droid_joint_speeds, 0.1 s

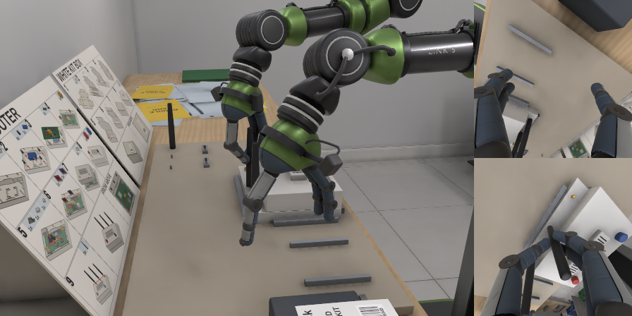R joints -25 14 73 10 -56 162, 534 -2 112, -12 -8 -99, -76 -63 14, 3, tips 0 -11 145, 12 8 146, -12 10 146. L joints 1 -2 90 -19 -52 -149, 511 257 108, 0 0 -100, 91 42 0, 122, tips 0 70 145, 12 -69 146, -12 -69 146. Torso joints 776. Base. Camera 642 804 435, -10 -92 -38, -99 11 -1

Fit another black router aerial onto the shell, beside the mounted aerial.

[0.00, -0.02, 0.01, 0.01, 0.01, -0.09, 1.00, 0.000, -0.047, 0.016, 0.000, 0.042, 0.011, 0.000, 0.040, 0.019, 0.00, 0.00, 0.00, 0.00, 0.00, 0.00, 0.03, 0.000, 0.000, 0.000, 0.000, 0.000, 0.000, 0.000, 0.000, 0.000, 0.000, 0.000, 0.000, 0.00]
